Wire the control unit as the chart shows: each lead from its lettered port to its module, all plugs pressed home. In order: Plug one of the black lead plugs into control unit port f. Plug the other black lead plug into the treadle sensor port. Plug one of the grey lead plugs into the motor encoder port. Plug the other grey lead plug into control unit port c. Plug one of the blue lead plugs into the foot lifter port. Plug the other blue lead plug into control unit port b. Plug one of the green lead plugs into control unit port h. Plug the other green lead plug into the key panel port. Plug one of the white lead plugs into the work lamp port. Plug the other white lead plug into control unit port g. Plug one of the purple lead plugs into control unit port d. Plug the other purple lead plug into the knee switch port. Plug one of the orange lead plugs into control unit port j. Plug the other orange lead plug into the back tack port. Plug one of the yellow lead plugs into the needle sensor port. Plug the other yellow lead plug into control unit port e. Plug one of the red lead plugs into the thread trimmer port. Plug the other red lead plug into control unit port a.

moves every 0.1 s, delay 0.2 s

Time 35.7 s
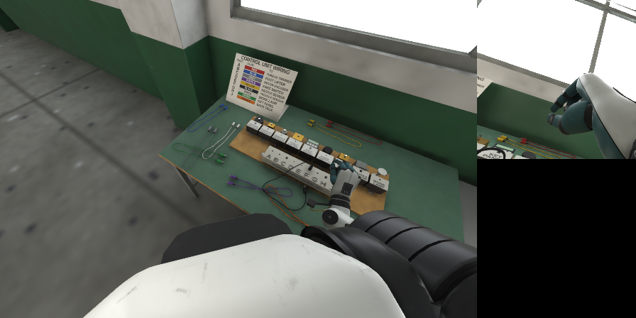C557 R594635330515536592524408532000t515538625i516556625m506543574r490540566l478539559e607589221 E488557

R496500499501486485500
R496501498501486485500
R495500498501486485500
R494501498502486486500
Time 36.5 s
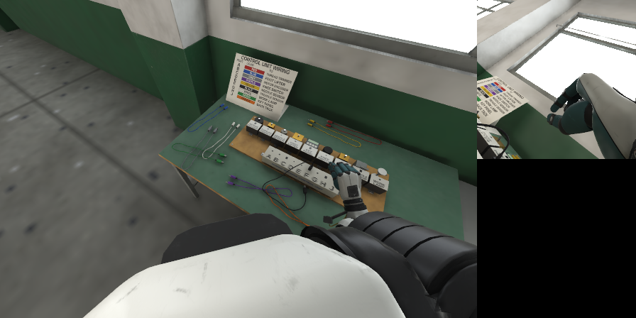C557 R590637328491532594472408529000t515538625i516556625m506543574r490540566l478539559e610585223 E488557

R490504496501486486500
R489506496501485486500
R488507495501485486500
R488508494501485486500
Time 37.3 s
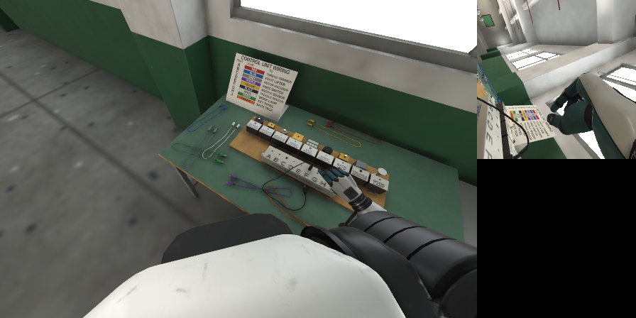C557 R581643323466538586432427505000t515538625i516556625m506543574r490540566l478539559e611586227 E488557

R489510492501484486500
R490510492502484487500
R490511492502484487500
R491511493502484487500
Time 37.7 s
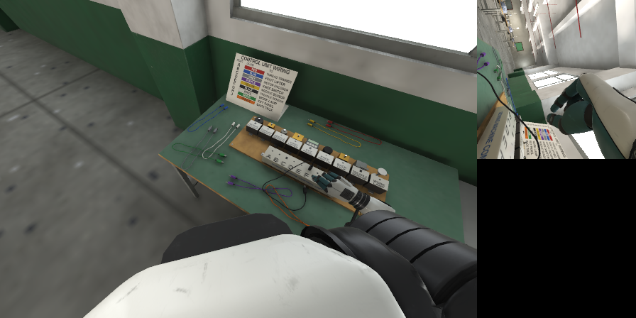C557 R576648319456543579420441488000t515538625i516556625m506543574r490540566l478539559e611587230 E488557

R492511493502484487500
R494511493502484487500
R496511493502485487500
R498511493502485487500
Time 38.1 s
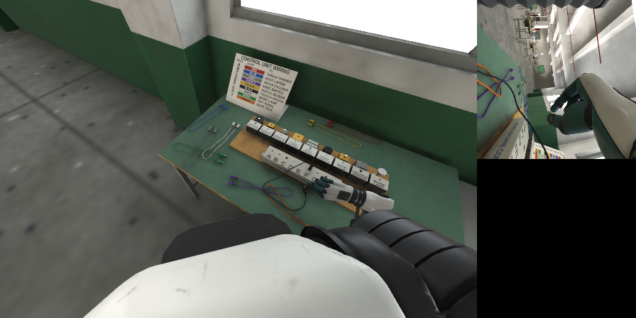C557 R573654316448549570416457468000t515538625i516556625m506543574r490540566l478539559e610589234 E488557

R499511493502484487500
R500511494502484487500
R502512495503484487500
R504513495503484487500
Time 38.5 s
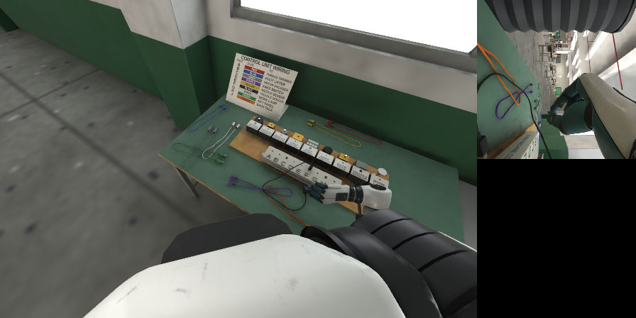C557 R572659312444557560418473449000t515538625i516556625m506543574r490540566l478539559e611590238 E488557

R507514496503484487500
R508515497502485488500
R509517498502485488500
R508518498501487490500
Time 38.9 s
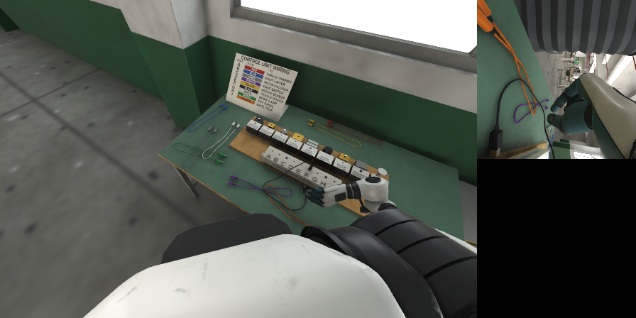C557 R575666310442565550429490431000t515538625i516556625m506543574r490540566l478539559e610592243 E488557

R507519499501489492500
R502519499500493495500
R499517500499496497500
R497510500499498499500
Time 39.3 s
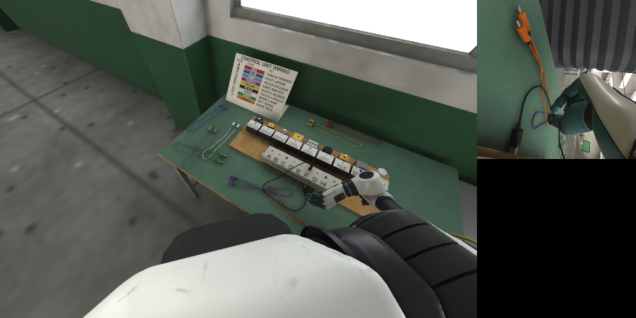C557 R578674309443571542441500419000t515538625i516556625m506543574r490540566l478539559e606598247 E488557

hold
hold
R499498500500500499500
hold
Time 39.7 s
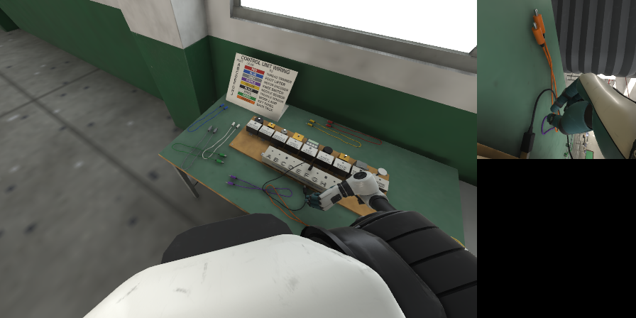C557 R578678309443572540443500418000t515538625i516556625m506543574r490540566l478539559e604600248 E488557

hold
R500495500501504499500
R500493499501508498500
R499493498500512498500
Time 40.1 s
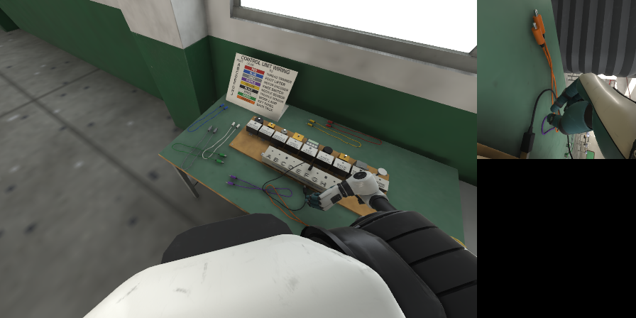C557 R578678309443572540443500418000t515538625i516556625m506543574r490540566l478539559e605599247 E488557

R498495498500515498500
R497497498500518498500
R497499499500519498500
R496500501499520499500
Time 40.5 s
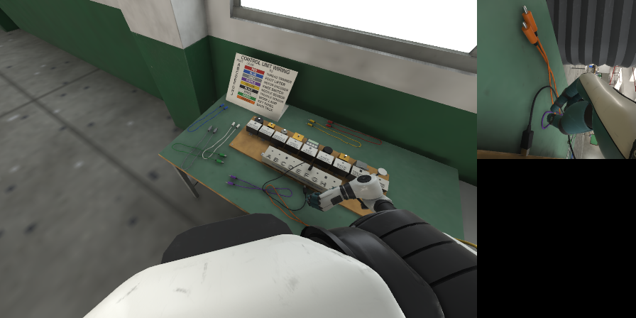C557 R578676308453573549429503430000t515538625i516556625m506543574r490540566l478539559e609593241 E488557

R494500503500520500500
R493498507501520500500
R492495511503519501500
R494492516504519502500
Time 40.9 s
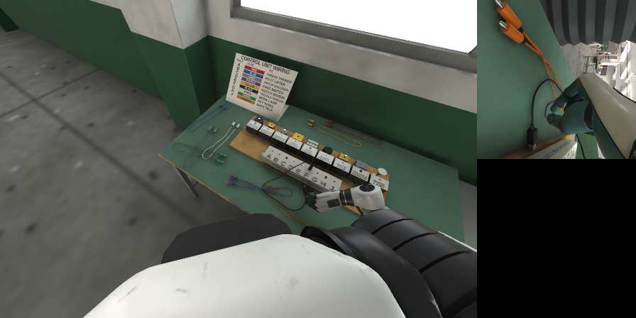C557 R577676310472574561411503455000t515538625i516556625m506543574r490540566l478539559e611588235 E488557

R496490518505520502500
R498489518504520502500
R501490515503519502500
R504494513501519502500
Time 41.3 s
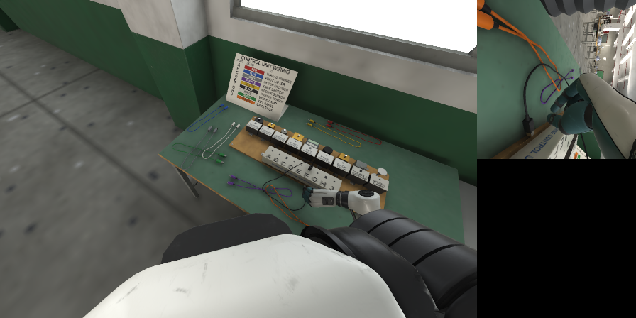C557 R576673316486570570403503478000t515538625i516556625m506543574r490540566l478539559e611587231 E488557

R506499509500519501500
R506506505498516501500
R505512502498512500500
R502514501498507500500
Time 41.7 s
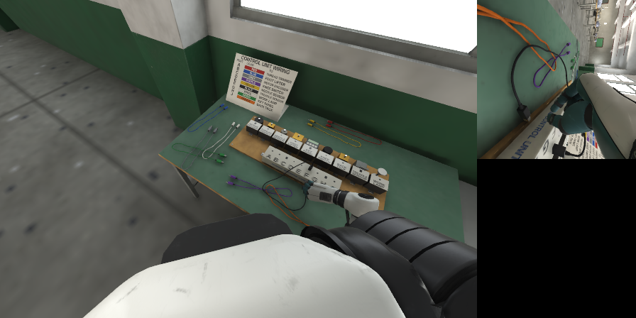C557 R579672321503570571400500504000t515538625i516556625m506543574r490540566l478539559e610588227 E488557

R499512500
R498506500499501500500
hold
hold
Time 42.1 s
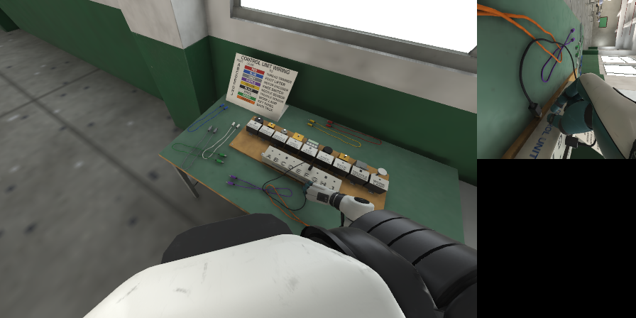C557 R581678321509572569401500512000t515538625i516556625m506543574r490540566l478539559e606593225 E488557

hold
Rt500494500i500505500
Rt500491500i499509500
Ri499508500
hold
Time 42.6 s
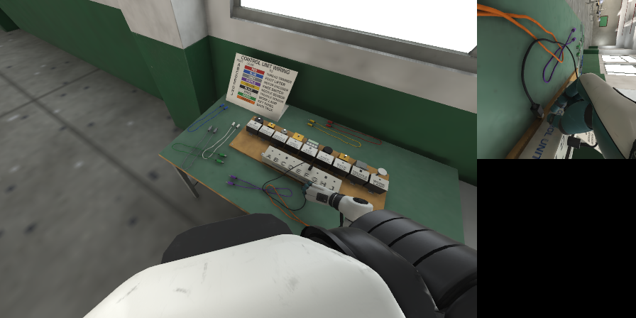C557 R580678321509572569401500513000t515536625i516558625m506543574r490540566l478539559e606593225 E488557

hold
hold
R499500501
R499503502500499500500
R498508503500497500500
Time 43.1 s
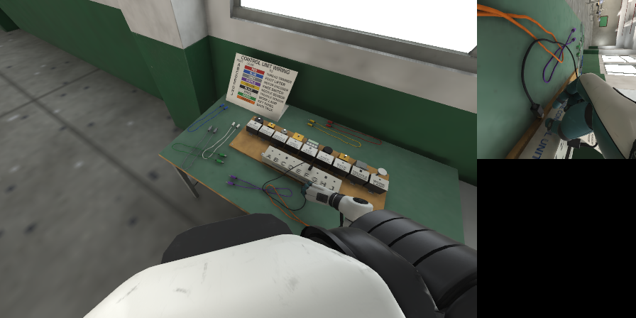C557 R580678321509572569401500513009t515529625i515564625m506543574r490540566l478539559e606593225 E488557

R498511504
R498513503500498500500
R499512502
R499510501
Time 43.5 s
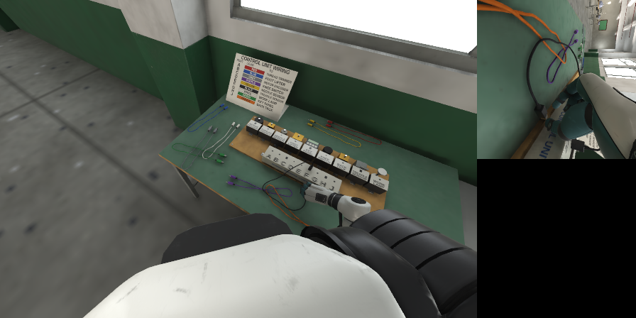C557 R580682322507572569400500510010t515529625i515564625m506543574r490540566l478539559e602599226 E488557

R499507500
R498504500
R499502500
hold
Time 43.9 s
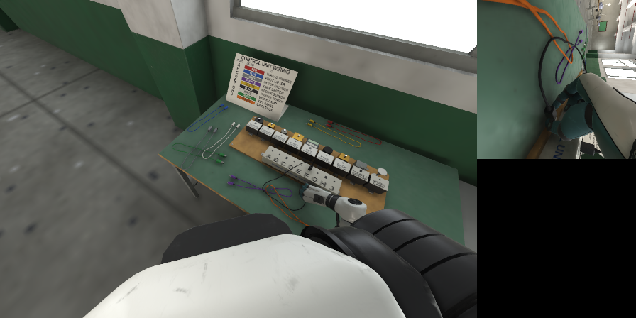C557 R580686322506572570400500509010t515529625i515564625m506543574r490540566l478539559e599602227 E488557

hold
Rt501506500i501496500
hold
Rt501507500i501495500
R500501501t501506500i501494500
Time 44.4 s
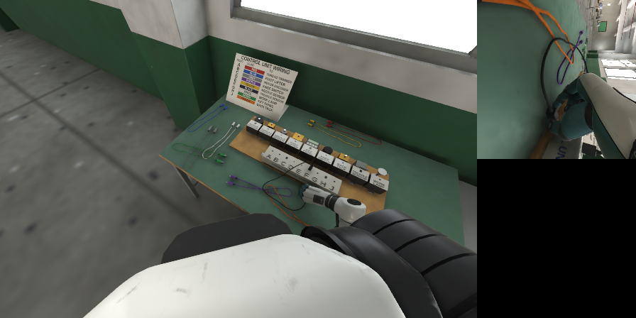C557 R580686322506571570400500509006t514532625i515563626m506543574r490540566l478539559e599602227 E488557

Rt501506500i501494500
Rt501505498i501495498
Rt502513495i502488495m500500498r500500498l501501498
Rt503520492i504480492m500500497r500500497
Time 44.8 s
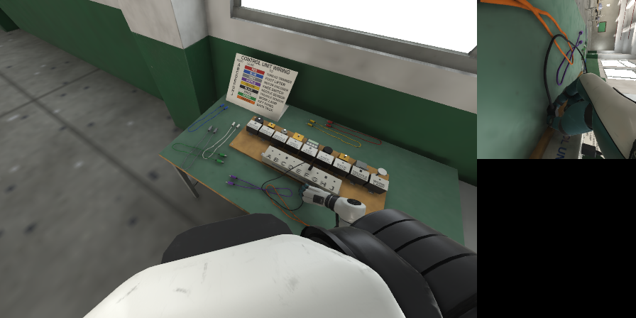C557 R580686322506571570400500509002t515535626i515562627m506543574r490540566l478539559e599602227 E488557

Rt503521491i504477491m500500497l501500497
Rm500500497r500500497l500500498
Rt502519492m500500497r500500497l500500498
Rm500500497r500500497l501500498
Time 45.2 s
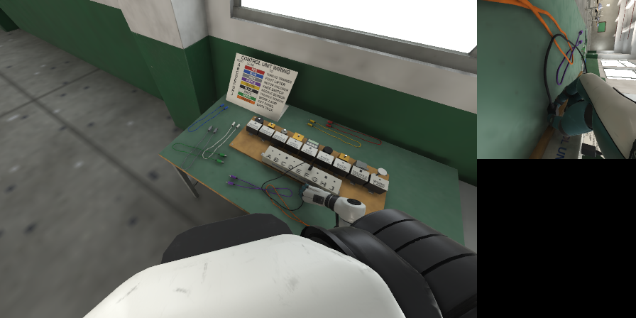C557 R580686322506571570400500509000t515538624i515561625m506544571r490540563l479539557e599603227 E488557

Rm500500497r500500497l501501498
hold
Rm500500497r500501497l500500498
hold
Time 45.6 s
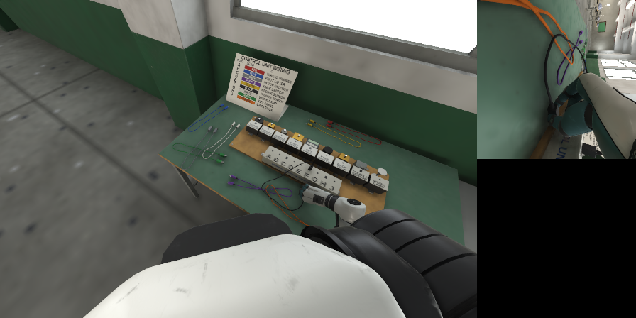C557 R580686322506571570400499509000t515538624i515561625m506544567r491541559l479540554e599603227 E488557

Rm500500497l500500498
Rm500500497r499501498
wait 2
R501500500m500501499r500502499l500501499
R501499500
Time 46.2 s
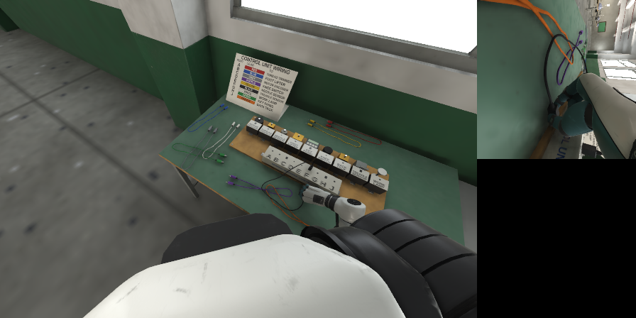C557 R580686322506571570400499509000t515538624i515561625m506544563r490542556l479540552e599603227 E488557

hold
R500496501
R499489501500500501500
R498480502501501503500t502517494i503481493l500501500
R494474500502502508500t502511497i502488496
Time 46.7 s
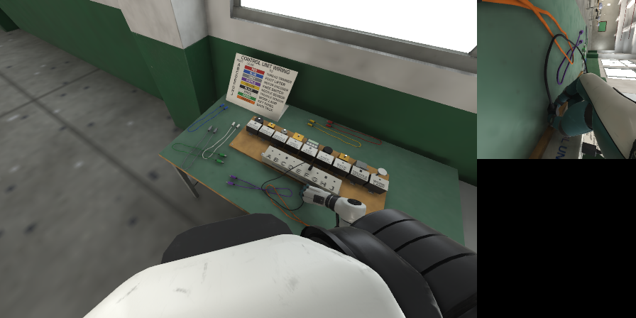C557 R580685322506572570400500509000t514537624i516560625m506545562r490543556l478541551e600601227 E488557

R488472499502503513500t502508498i502490497
R485475499503504516500t502510497i502489497
R485477501504505518500t502513496i502487496
R487480502505506519500t502516495i502485495
